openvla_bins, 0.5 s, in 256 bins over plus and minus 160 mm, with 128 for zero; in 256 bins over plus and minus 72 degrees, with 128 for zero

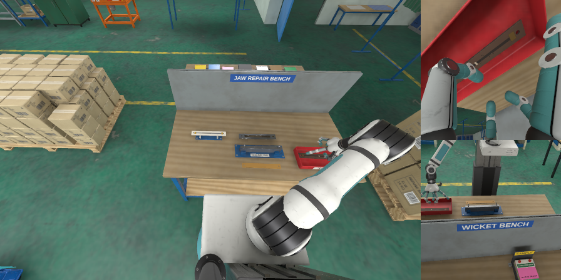R 731 57 980, 2 21 98, 6 -98 21, 51, tips 0 -33 135, 113 -37 129, 20 27 134, -20 27 134, -112 -37 129. Base. Camera 944, 0 -56 -83

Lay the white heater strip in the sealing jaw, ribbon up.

41 97 121 125 131 128 83 128 128 128 128 128 128 128 128 128 128 128 128 128 128 128 128 128 128
